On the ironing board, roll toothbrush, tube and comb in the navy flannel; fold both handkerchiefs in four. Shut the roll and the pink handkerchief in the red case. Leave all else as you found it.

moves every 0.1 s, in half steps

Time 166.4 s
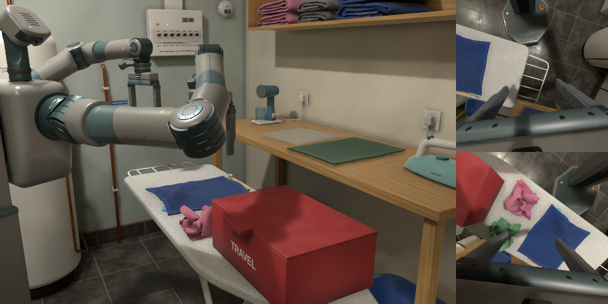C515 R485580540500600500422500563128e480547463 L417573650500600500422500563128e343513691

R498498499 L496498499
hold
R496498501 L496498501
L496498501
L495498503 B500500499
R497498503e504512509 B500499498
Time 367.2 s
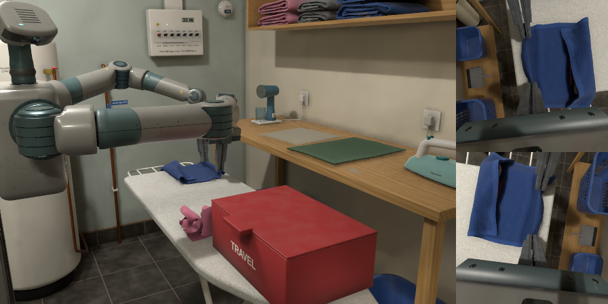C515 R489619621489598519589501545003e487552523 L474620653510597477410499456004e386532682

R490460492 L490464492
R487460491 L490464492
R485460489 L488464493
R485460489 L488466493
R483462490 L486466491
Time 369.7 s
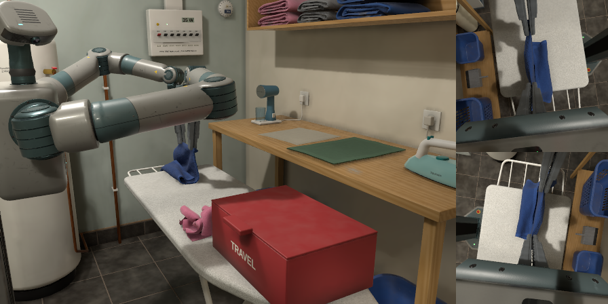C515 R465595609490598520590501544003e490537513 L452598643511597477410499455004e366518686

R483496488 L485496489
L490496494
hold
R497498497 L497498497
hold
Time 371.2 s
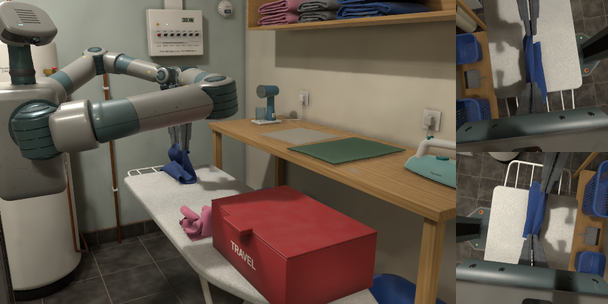C515 R458595606490598520590501544003e490536512 L446598639511597476410499456004e361518688

R469506481 L473504484
R469508481 L473504484502500500500
R469510481 L473506484
R469510483e500500498 L472506484e488498503
R472514484 L473510484e488498503
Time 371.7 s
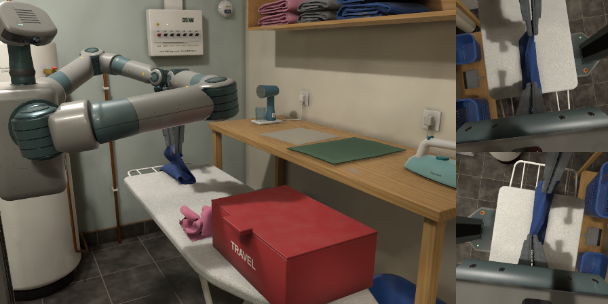C515 R452597603490597520590500544003e490537510 L441599637512597477410500456004e358518688

R473516484 L473512484
R476520485 L476514485
R478522485 L476516487
R478524487 L478518487
R478526487 L478520487
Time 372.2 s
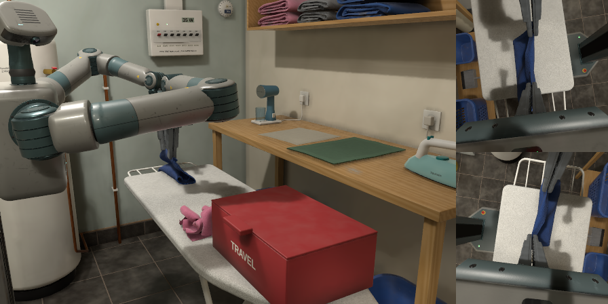C515 R447601600490597520590500544003e491538510 L437602635512597477410500456004e356519689

R479526489 L481522488
R481528488 L481522490
R483528490 L483522488
R483528490 L483522490
R485528489 L483524490
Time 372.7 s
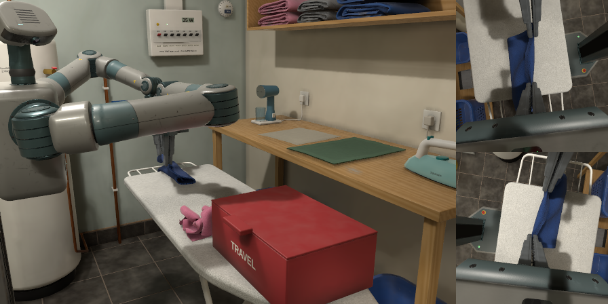C515 R444607599490597520590500544003e491541510 L433607633511597477410500456004e354521690

R485530489 L483526490
R486530491 L486528491
R488532493 L487528491
R490532494 L490530492e505510503
R492534494 L490530492e505510503
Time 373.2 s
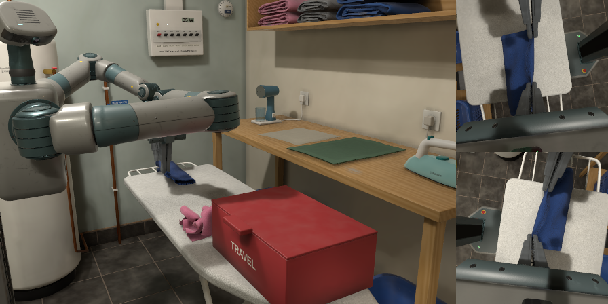C515 R441613598490597520590500544003e491545511 L431613631512597477410500456004e354524691

R497532495 L492532494e509512502
R497532497 L495532495e511514502
R500528498 L495530495
R500526498 L497526497
R499520496 L497520497
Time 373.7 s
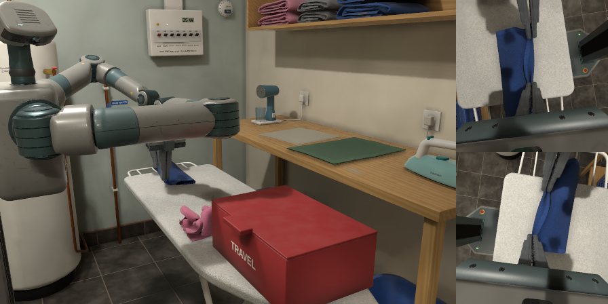C515 R441620597490597520590500544003e491549511 L429619631511597477410500456004e355526691

R499514496 L499514496
L500508498
hold
hold
hold
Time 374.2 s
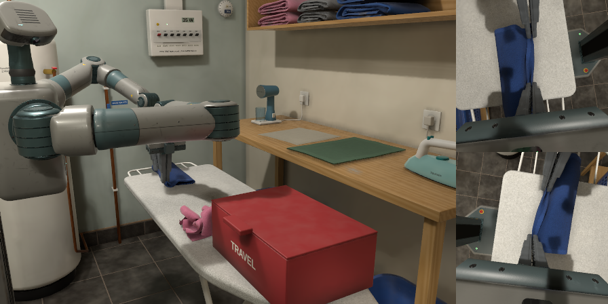C515 R441622597490597520590500544003e491551511 L429622631511597477410500456004e356527691

hold
hold
hold
hold
hold
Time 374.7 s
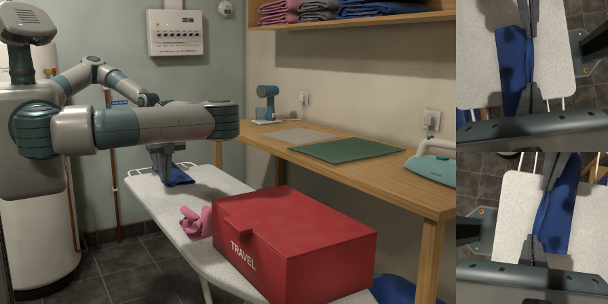C515 R441622597490597520590500544003e491551511 L430622631511597477410500456004e356527691

R500498498500500500510 L499498496500500500510
hold
hold
hold
R495498497500500500505 L495498497500500500504
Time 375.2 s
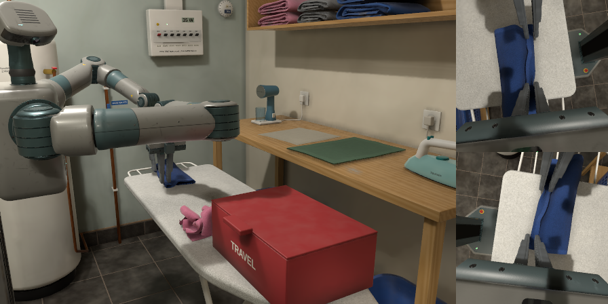C515 R441622597490597520590500544018e491551511 L430622631511597477410500456018e356527691

R486498491500500498500 L484496492e487514507
R474494486 L472494486500500500503e481524509
R469488483 L465488482
R471478482500500500504 L467480483
R479468482 L476468485
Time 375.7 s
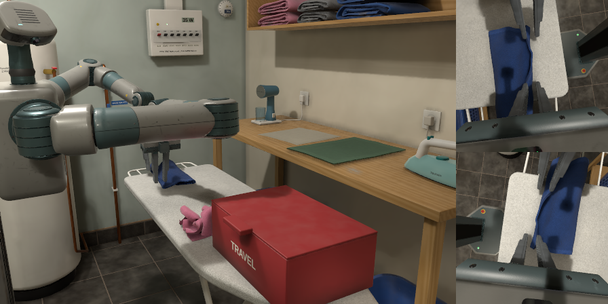C515 R437621595490598520590500544022e491550512 L425620629511597477410500456021e352530693

R489460482 L485460489500500500505
R499458480 L492460492
R505458476500500500503 L495462497502500500507
R512462472e506474472 L501468498502500501500
R515466470e508472463 L506472499504500501506
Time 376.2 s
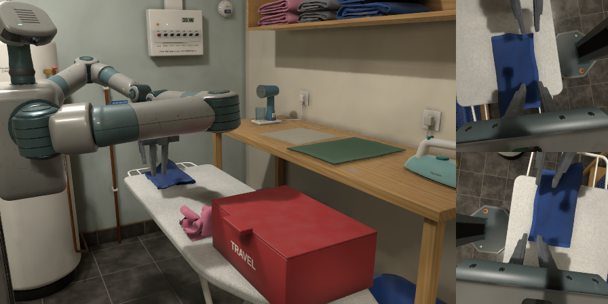C515 R437613592490598520590500544025e492545509 L423613628512597477410500456033e350527693

R521472466e509480459 L510478500505500503500
R525476465 L513482501505500503505
R527478465 L515484501505500503500
R526482463500500500503 L516488500505500503505
R526484463 L518488500
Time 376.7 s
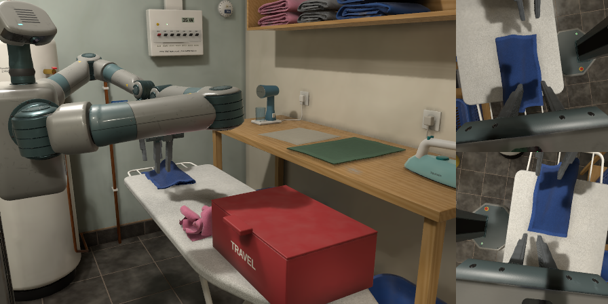C515 R441608585490597520590500544025e493541500 L426610629510598480410500456049e353524691

R528484462 L518490500504500501505
R530486464 L520492499504500501500
R530486464 L520494499504500501506
R530486464 L521494501504500501500
R530486464500500500503 L521494501505500503504
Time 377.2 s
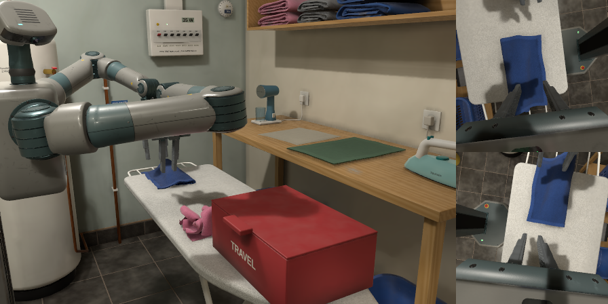C515 R448605578490597520590500544031e494541491 L430609629509598483410500456064e358522690

R532488463498500499500 L520496499507500502500
R533488465 L522498499507500502504
R533488465495500497500 L524498498507500502500e537484485
R533488467495500497503 L526498498507500502504
R535488467495500497500 L526498498507500502500
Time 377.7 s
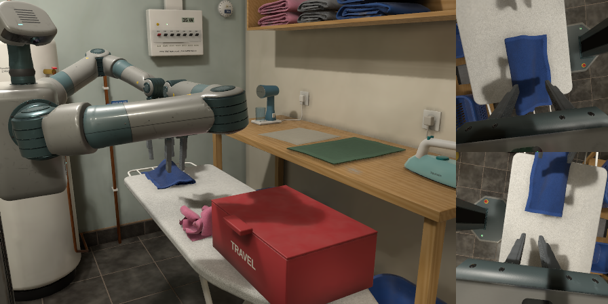C515 R455603572491598518590500544034e495540483 L435608629507599487410500456072e364519687

R536488469495500497500e498486467 L526500498507500502505
R536490469495500497500e498488467 L526500496507500504500
R538490470495500497504 L528502495507500504504
R538492470495500497500 L528502495507500502500
R540492470495500497500 L530502495507500502504
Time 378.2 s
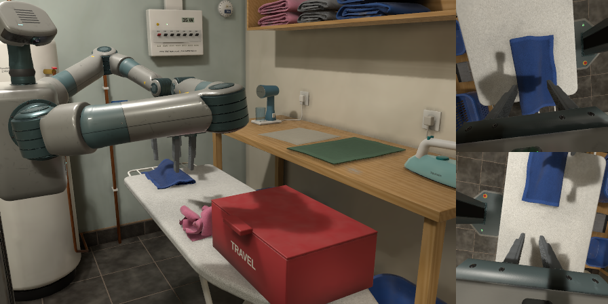C515 R462602566493599515590500544038e494537476 L441609629504600492410500456085e372517684

R539492472495500497500 L532502494507500502500
R535494475 L530502495507500502500
R526496481
R514498488498500499500 L510500498
hold
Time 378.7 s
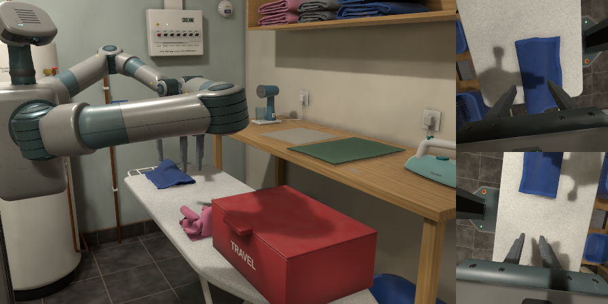C515 R468601562494599513590500544038e494537471 L446610628502600495410500456084e379516681

hold
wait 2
R500498498
hold
L498498500
hold
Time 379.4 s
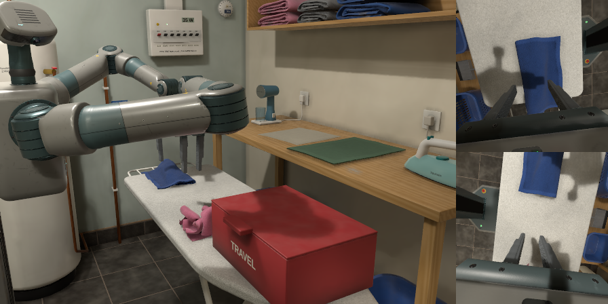C515 R468601562494599512590500545038e494537472 L446610628503600495410500456084e379516680

hold
L498498500
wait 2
L498502499
L497506497500500500506
L495510495
L495516495500500500513
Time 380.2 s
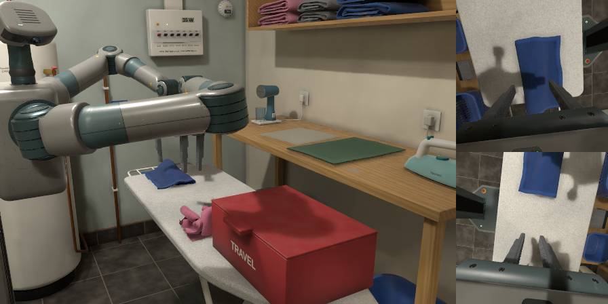C515 R468601562494599512590500545038e494537472 L445610628503600495410500456090e379517681

L493520496
L493524496502500500500
L495528495
L497528497e516510496
L498528499
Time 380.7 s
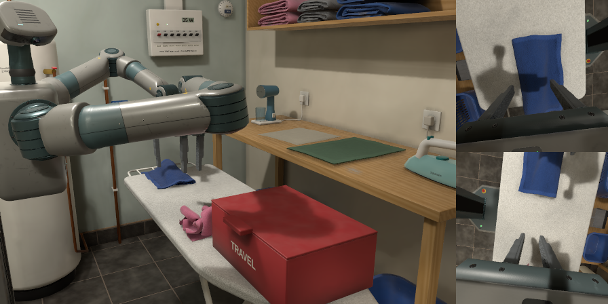C515 R468601562494599512590500545038e494537472 L445615628503600496410500456097e380519681

L498528499
L498530499
L498530499
L498526500
L498522499
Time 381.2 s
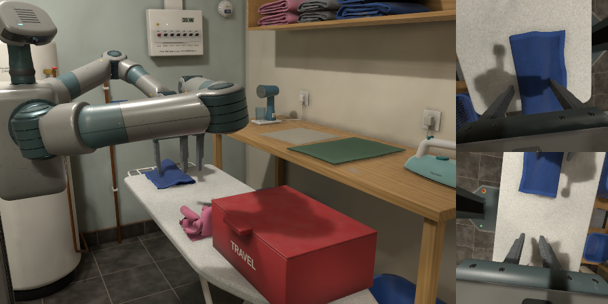C515 R468601562494599512590500545038e494537472 L445622628503600496410500456097e382522681

L500518498500500500500
L500514498
hold
hold
hold
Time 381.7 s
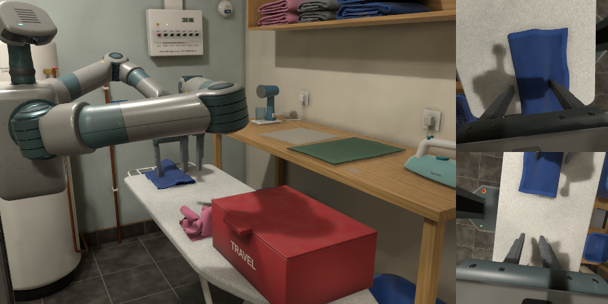C515 R468601562494599512590500545038e494537472 L445624628502600496410500456097e383524681

hold
hold
L500498500500500500497
hold
L502498501500500500497
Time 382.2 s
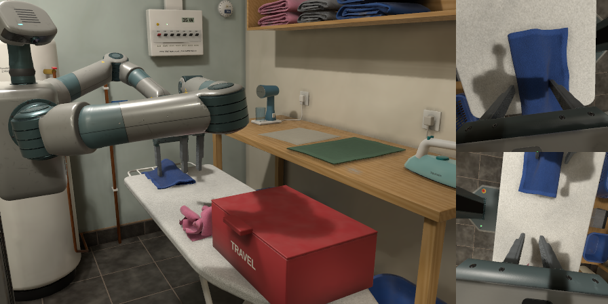C515 R468601562494599512590500545038e494537472 L445624628502600496410500456095e383524681

L502498501
L504498501500500500497
L504498501
L504498501500500500497
L504498501
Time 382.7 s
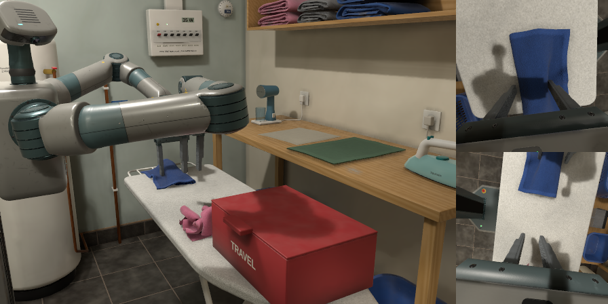C515 R468601562494599512590500545038e494537472 L446624628502600495410500456085e383524681

L504498501500500500497
hold
L502498501500500500497
L502498501
L502498501500500500497
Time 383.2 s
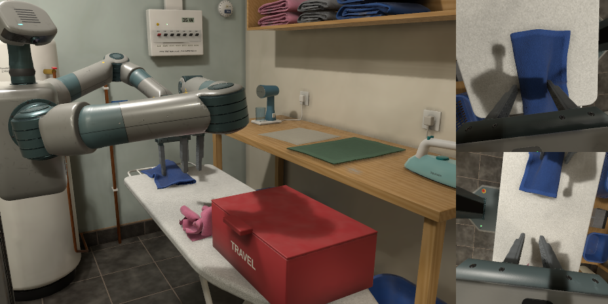C515 R468601562494599512590500545038e494537472 L447624629502600495410500456080e384524681

hold
L500500500502500500497
hold
L500500498500500500497
L500498498
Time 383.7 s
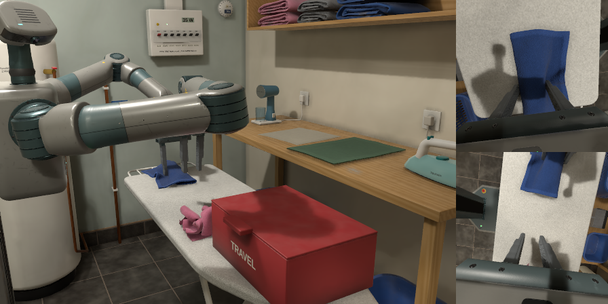C515 R468601562494599512590500545038e494537472 L447624629502600496410500456071e384524680

L500498498500500498497
hold
L498498499500500500497
L498498500500500500500
L498498500500500500497
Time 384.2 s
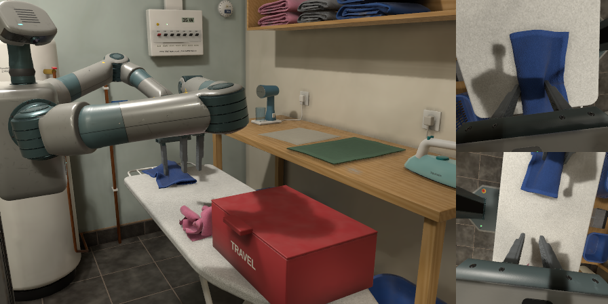C515 R468601562494599512590500545038e494537472 L447624629502600495410500456065e384524681

hold
L498498499500500500497
hold
L500498498500500500497
hold
